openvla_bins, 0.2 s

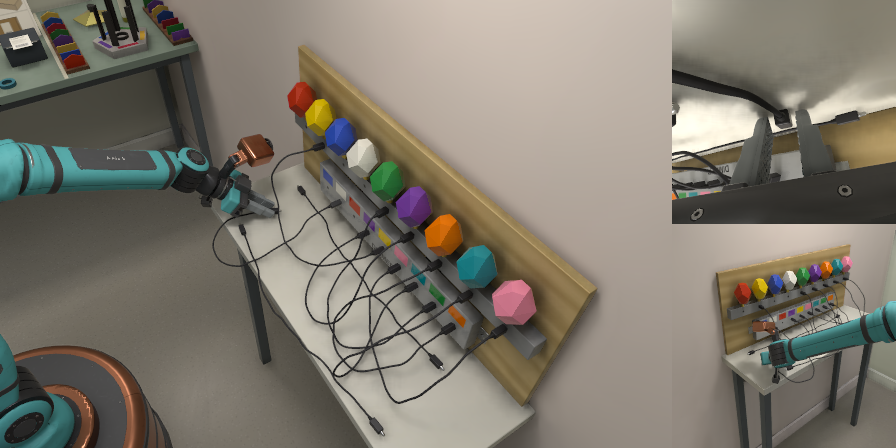R -170 -39 1313, 78 38 49, -8 -72 69, 22. Camera 1761, 0 -69 -72

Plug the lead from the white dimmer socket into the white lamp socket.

128 128 128 128 128 128 1
